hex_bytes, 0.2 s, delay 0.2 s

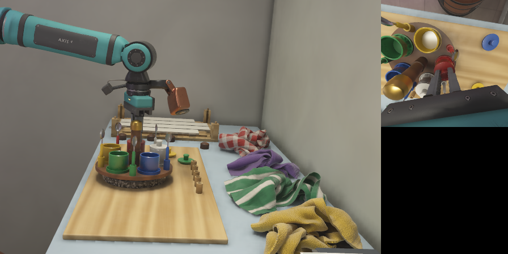R -131 317 1245, 0 100 0, -42 0 91, 17. Camera 428, 1 22 98, 100 -7 0

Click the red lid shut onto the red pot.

7F7804814800800800FFF
